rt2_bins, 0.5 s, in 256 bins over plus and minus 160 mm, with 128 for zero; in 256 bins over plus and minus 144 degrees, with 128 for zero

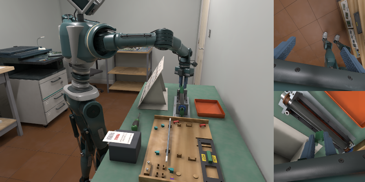R 486 -416 136, -1 0 -100, 6 -100 0, 21. L 368 328 270, 0 0 -100, 0 -100 0, 110. Base. Camera -447 -1125 532, 58 73 -35, 78 -62 -1

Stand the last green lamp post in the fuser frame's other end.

0 177 168 126 128 128 145 254 128 128 128 128 128 128 0 128 128 128
